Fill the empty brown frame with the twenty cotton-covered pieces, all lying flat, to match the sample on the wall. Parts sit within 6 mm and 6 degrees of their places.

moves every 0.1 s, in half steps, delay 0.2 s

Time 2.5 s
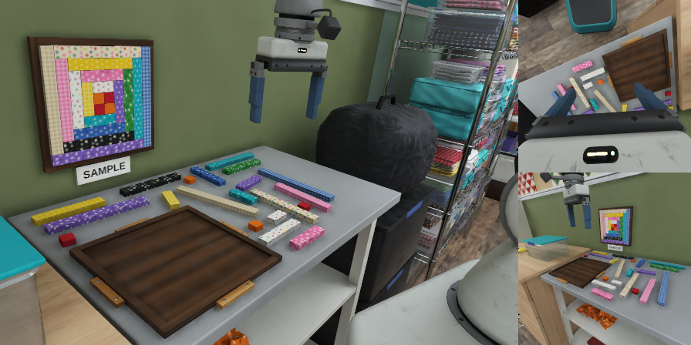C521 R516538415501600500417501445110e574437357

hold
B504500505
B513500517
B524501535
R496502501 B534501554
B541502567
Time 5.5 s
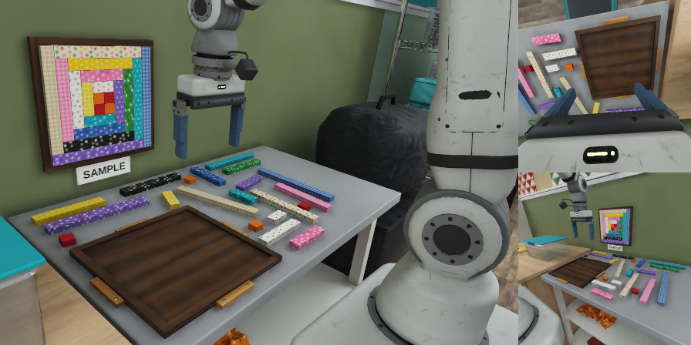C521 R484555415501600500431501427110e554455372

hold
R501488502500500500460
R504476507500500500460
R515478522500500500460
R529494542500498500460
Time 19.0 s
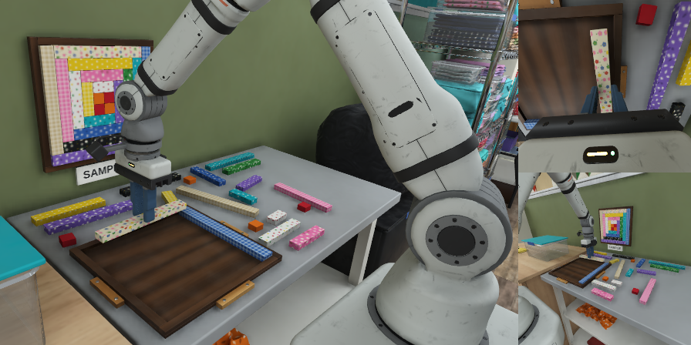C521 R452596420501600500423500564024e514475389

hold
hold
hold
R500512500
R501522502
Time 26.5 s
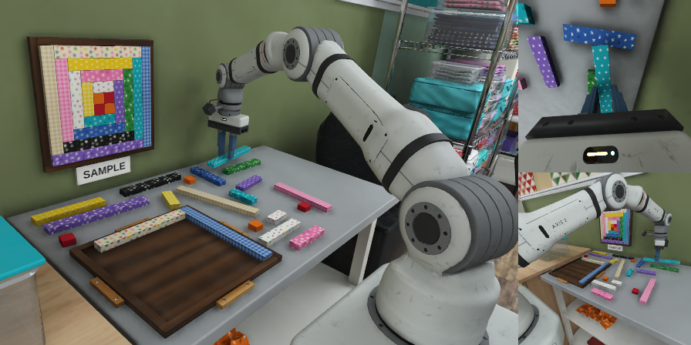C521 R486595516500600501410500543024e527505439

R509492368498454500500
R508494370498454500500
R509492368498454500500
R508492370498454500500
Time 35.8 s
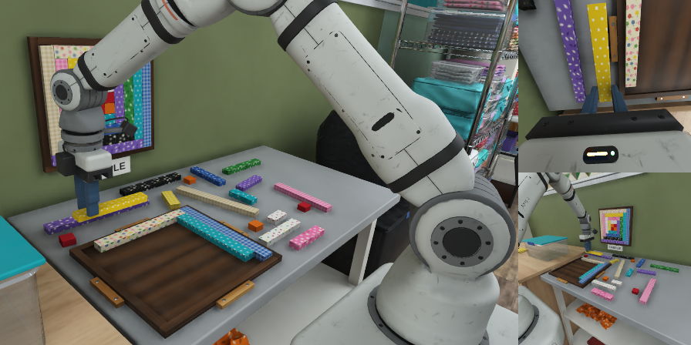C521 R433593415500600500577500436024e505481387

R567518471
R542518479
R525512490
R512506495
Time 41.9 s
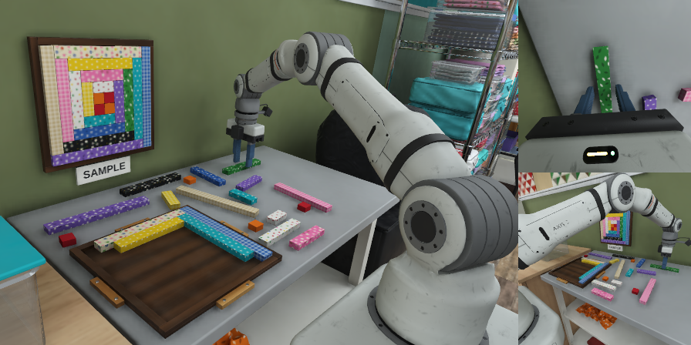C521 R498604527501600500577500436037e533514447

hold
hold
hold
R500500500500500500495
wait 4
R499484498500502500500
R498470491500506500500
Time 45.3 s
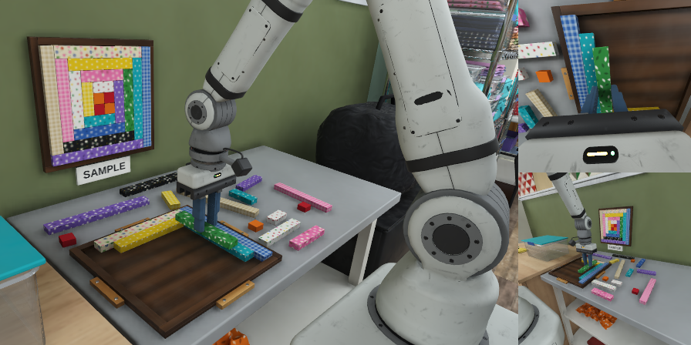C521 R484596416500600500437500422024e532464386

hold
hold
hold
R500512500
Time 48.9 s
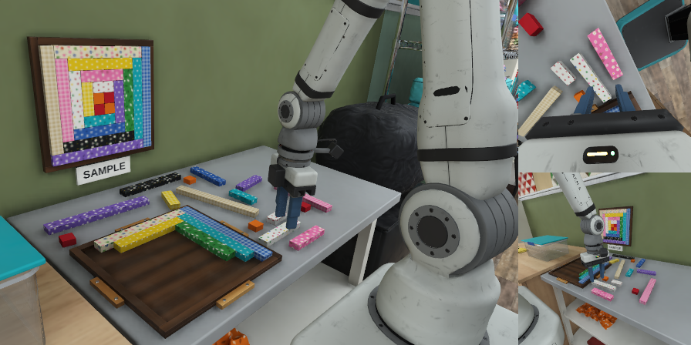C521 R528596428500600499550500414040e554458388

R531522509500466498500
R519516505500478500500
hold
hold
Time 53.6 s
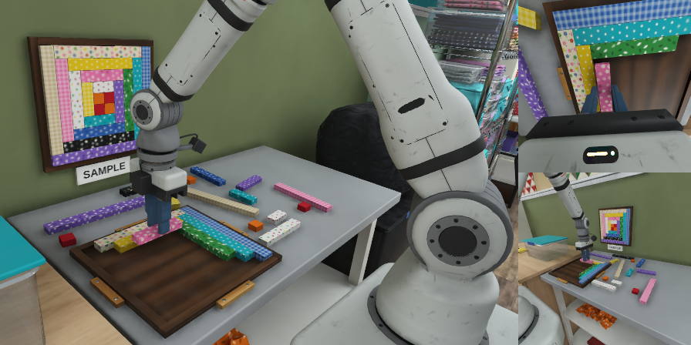C521 R462597414501600501577500436024e519470386

R501528504
R500520508
R499508512
R499502512
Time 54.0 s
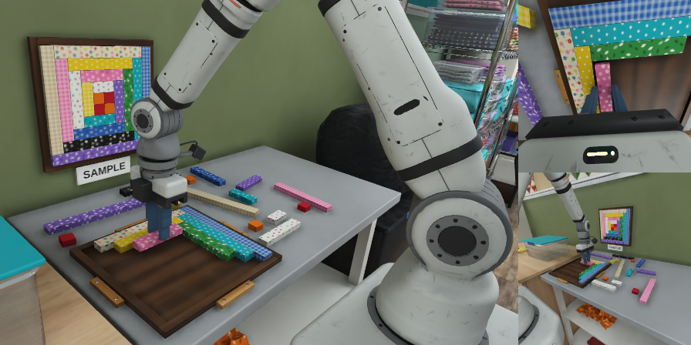C521 R462602415501600500577500437024e516473388

R500500508
hold
hold
R499500504500500500510
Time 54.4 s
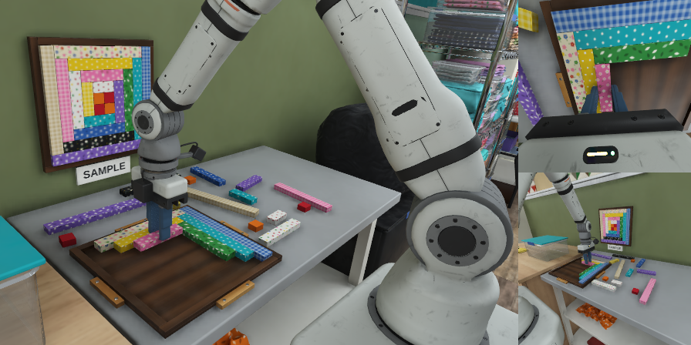C521 R462602416501600500577499437024e516473388

R499500504500500500509
hold
hold
hold
hold
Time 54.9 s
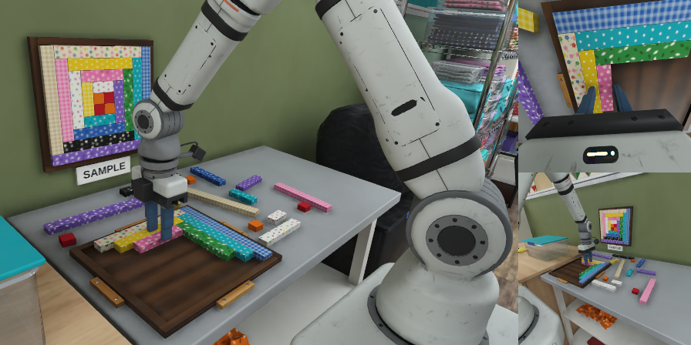C521 R461602416501600500577499437034e516473389

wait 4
R501486502500500500507
R504474507
R516466528501498502500
R529470552500496500500
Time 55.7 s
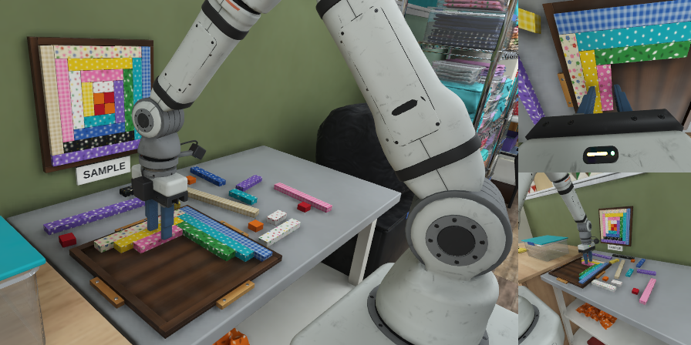C521 R462599417501600500577499437040e517472388

R543476578500496500500
R551484597500496500500
R557492606500494500500
R559496613500494498500
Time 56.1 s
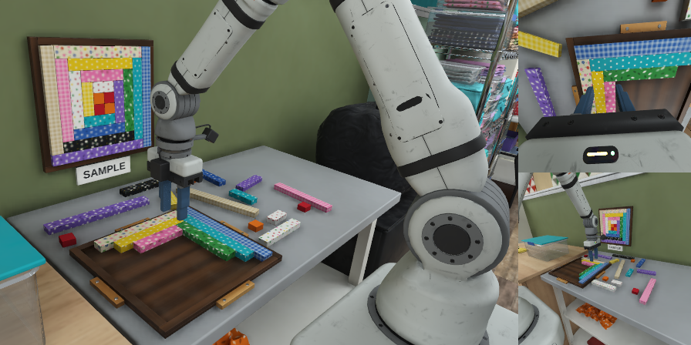C521 R469594431500600500579500439040e524470394

R561500615502494499500
R561500613502494500500
R561500613500494500500
R561498615500494500500
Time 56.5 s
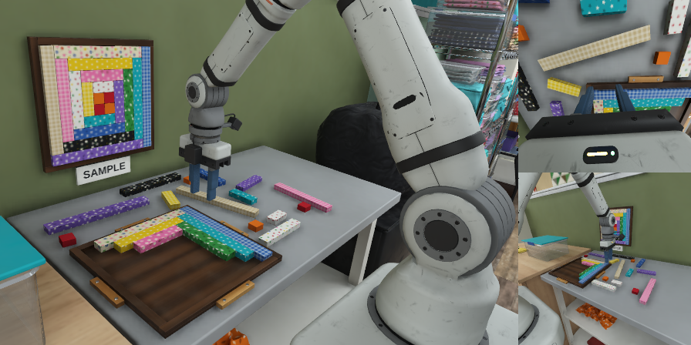C521 R481594454500600500582500442040e529472404

R561504615502494499500
R561506613502494499500
R557514606
R552520599500496500500
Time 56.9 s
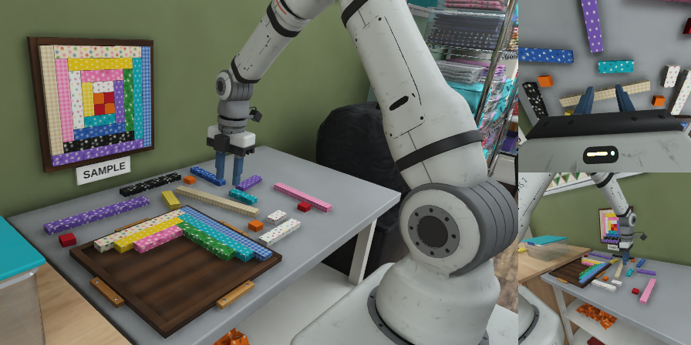C521 R494594477501600500584499446040e533477416

R542526580502494500500
R535526562
R521522540
R511514523500498500500
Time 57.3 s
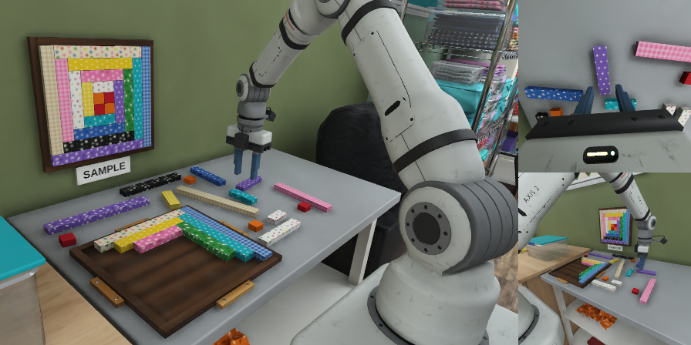C521 R503599494500600500586500448040e536485427

R504508509
hold
hold
hold
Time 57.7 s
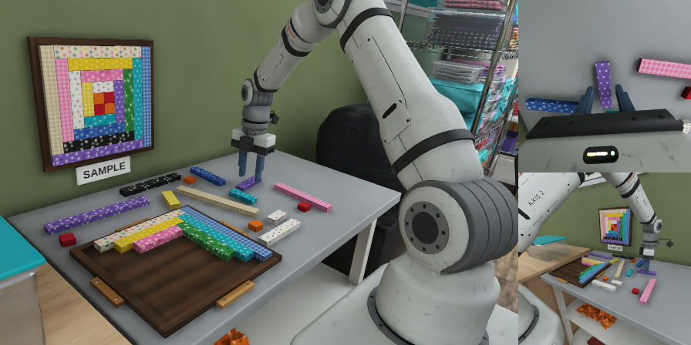C521 R504601497500600500586499449040e537487430

hold
R500510500
R500518500502502500480
R500518500
R500506500500500500500
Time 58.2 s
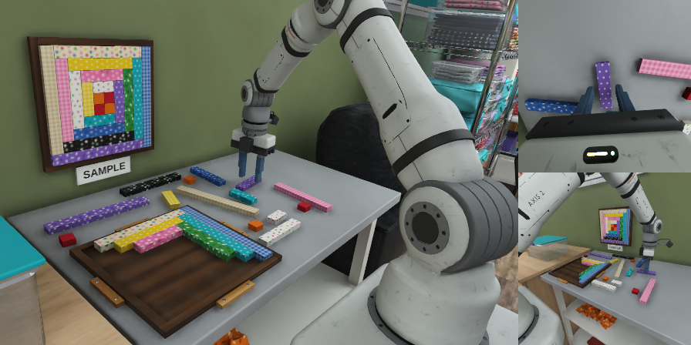C521 R504603497500600500586500449040e536488430

hold
hold
hold
hold
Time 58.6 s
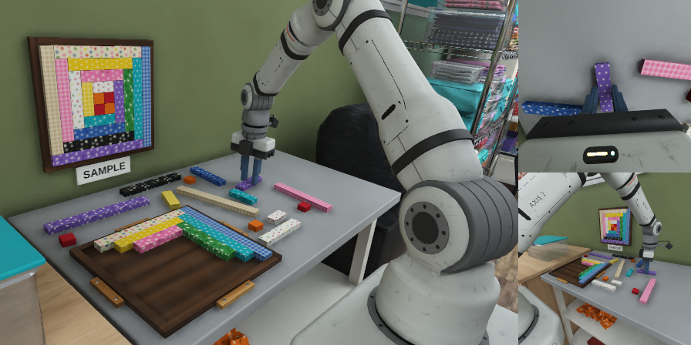C521 R504604497500600500586500449024e536488430

R500500500500500500495
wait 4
R501486496500502500500
R498470491500508500500
R491460469500522500500
R484462445500538500500
R477470416500552500500
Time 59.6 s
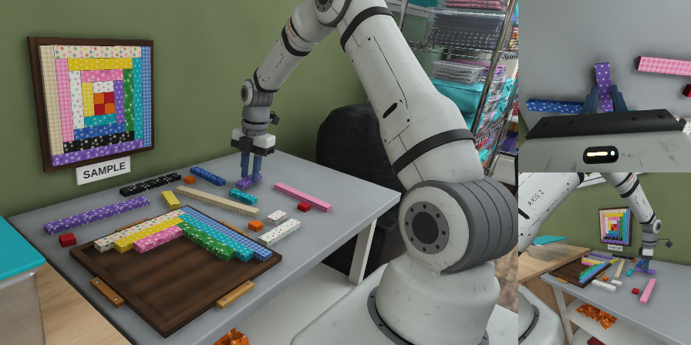C521 R504599494500600500582500443024e537485427

R471474396500560500500
R466482383498562500500
R465486379498564500500
R465490379498564500500
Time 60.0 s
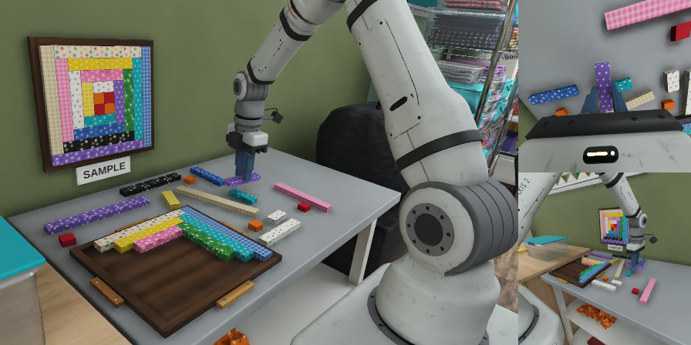C521 R498594475501600501554500416024e536475415

R466488377500564500500
R466488377500562502500
R466490377498564501500
R466494377498564501500
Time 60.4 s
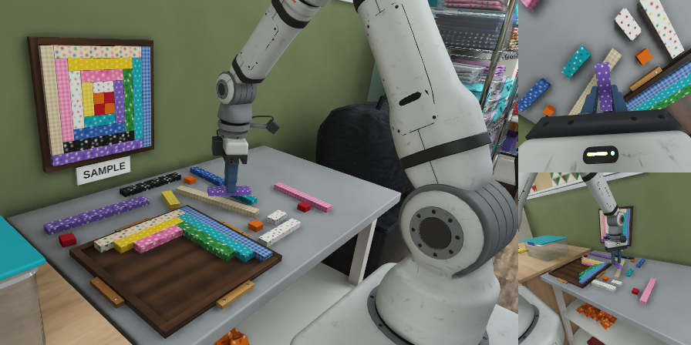C521 R491592450501600501513501401024e535468401

R465498379498564500500
R466504385498564500500
R469512396498562501500
R473520413498556501500
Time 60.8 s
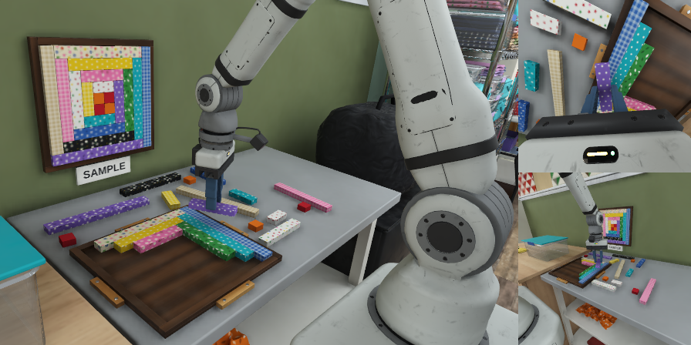C521 R484591426501600501469501405024e534464389

R481522432498548501500
R487520458500534500500
R492514475500520500500
hold
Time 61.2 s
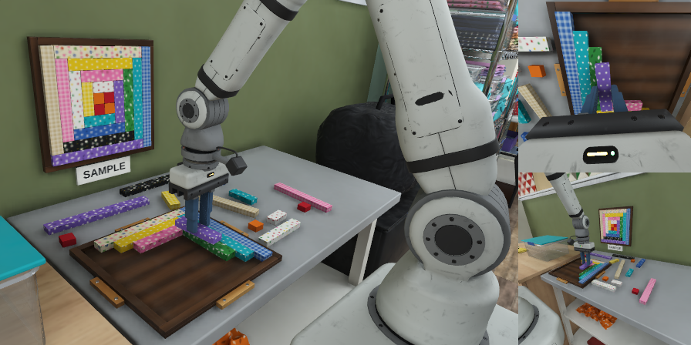C521 R480596412501600500439501420024e530464384

hold
R500500500500502500500
hold
R500500500500500500500
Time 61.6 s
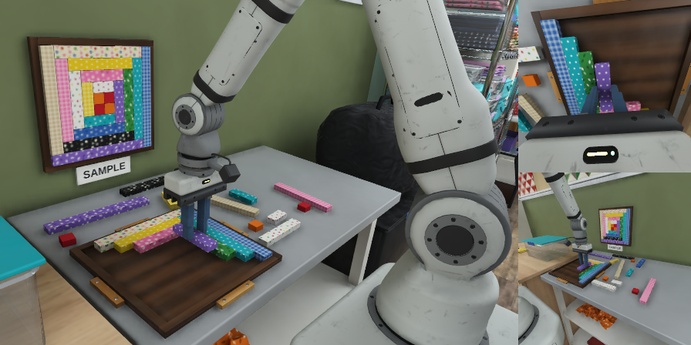C521 R480596411501600500436501423024e529464384

R502506500
R502518500
R501526502500502500500
R499524506
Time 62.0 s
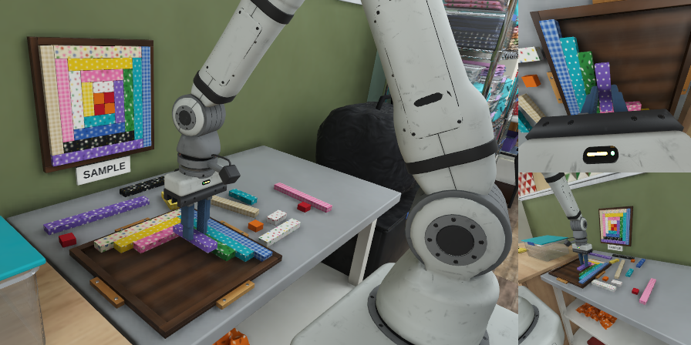C521 R480598411501600500436501423024e528465384

R500516510
R499508512
R499502512
hold
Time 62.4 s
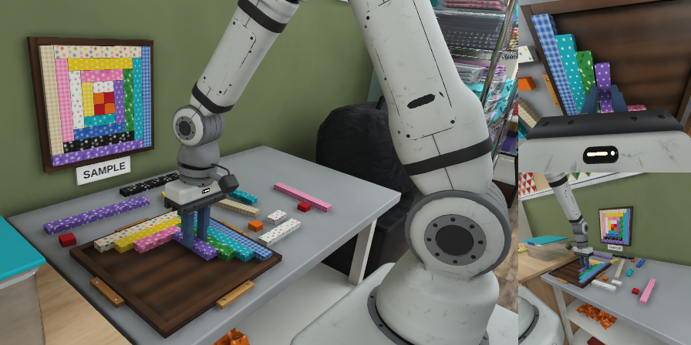C521 R480602412501600500436501423024e526467386

hold
hold
R499500504502500500510
R499500504500500500509
hold
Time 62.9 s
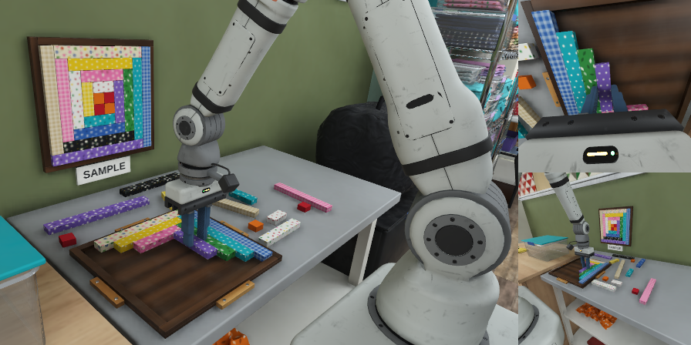C521 R480602413501600500436500423024e526467387

R500500500
hold
hold
hold
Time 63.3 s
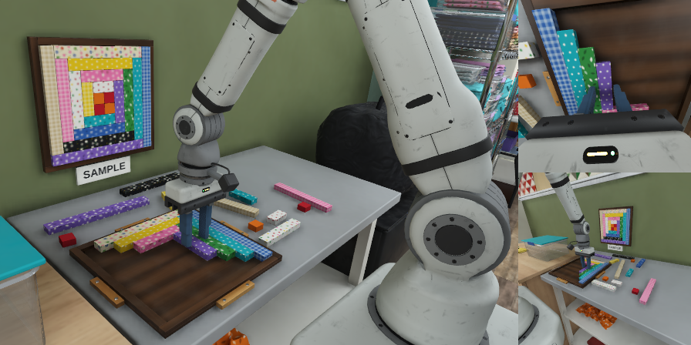C521 R480602413501600500436500423033e526467387

hold
R502486500502504500507
R507472506502510500500
R522466518500526500500
R539470534498544500500
R559478553500560500500
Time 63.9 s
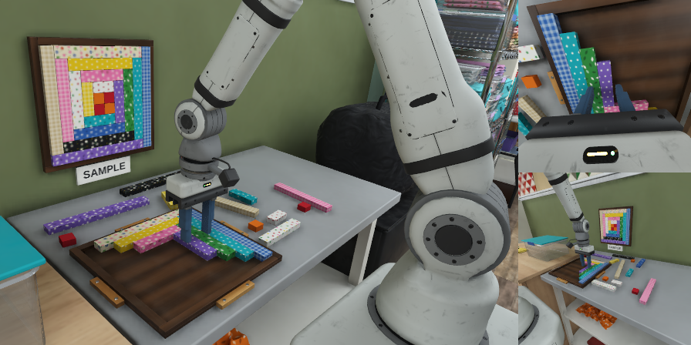C521 R481597415501600500430501429040e529465386

R573484565500570500500
R583492573500574500500
R584498578500574500500
R586502578500574498500
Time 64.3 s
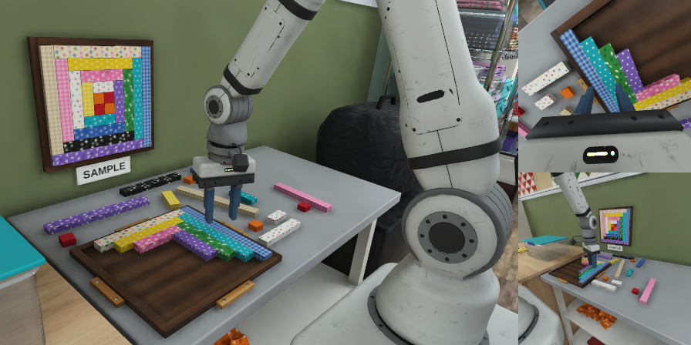C521 R495594427500600500406500467040e538462389

R587506576500574498500
R583514573500574498500
R576522568502572499500
R561526556502564499500
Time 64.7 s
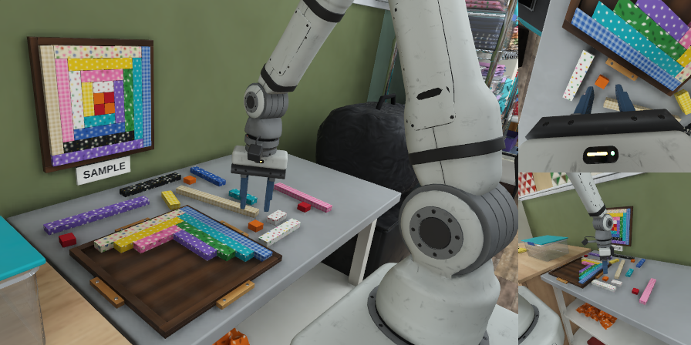C521 R512595442500600499402500518040e545462397

R547526544502554499500
R530522528500538500500
R519516517500524500500
R506508508
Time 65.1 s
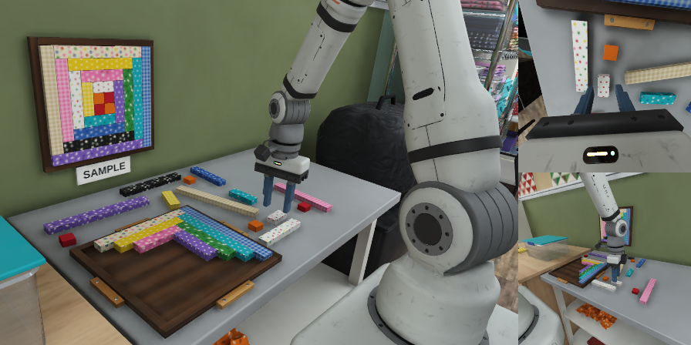C521 R522600451500600499416500554040e547465404

R501502502502504499500
hold
R500500500500500500500
R500500500
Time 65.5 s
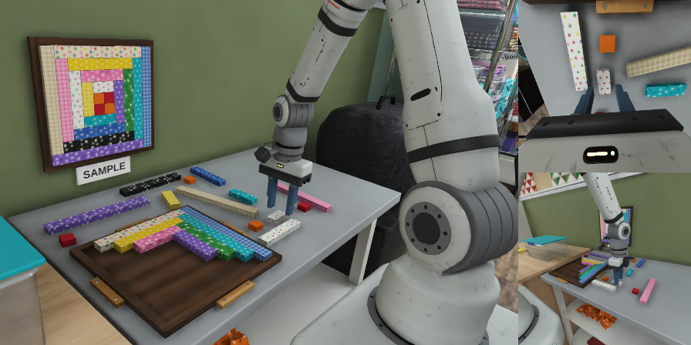C521 R523601452501600500419500558040e547466405

hold
hold
R500510500
R498518500500500500480
R498518500
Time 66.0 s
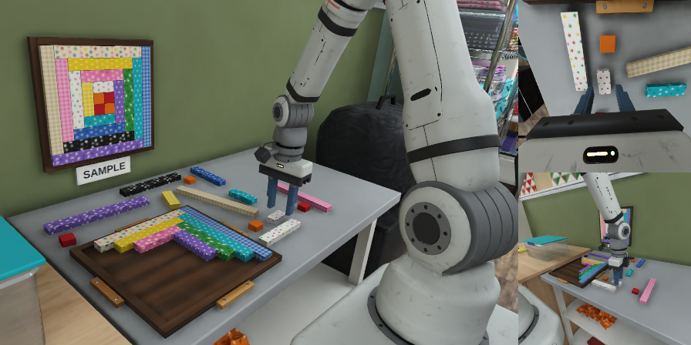C521 R523601452500600500419500558040e547466406

hold
hold
hold
hold
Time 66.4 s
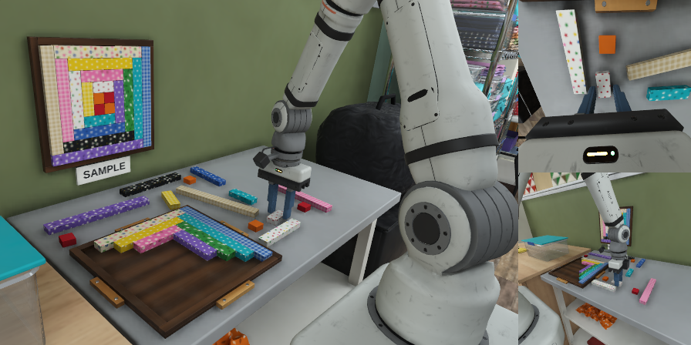C521 R523604452500600500419500558024e546467407

hold
R500500500500500500495
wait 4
R499484498
R493470494
R474460479
R451462464498502500500
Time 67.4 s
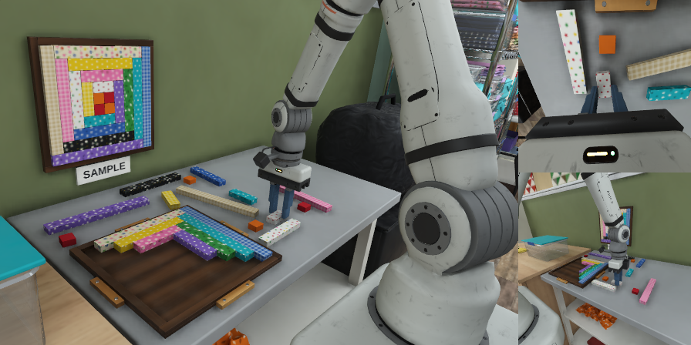C521 R522602452500600500419500558024e547466405

R425466445
R407472432500504500500
R397478424
R392484420500504502500
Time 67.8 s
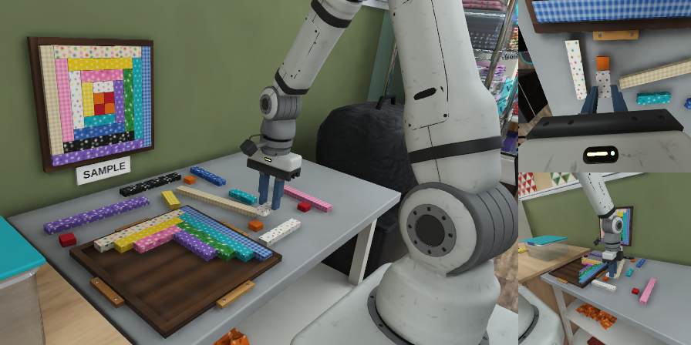C521 R511595444501600500419501559024e543463396

R390490418498504501500
R392494419498504501500
R397502422500504502500
R406512428500504502500
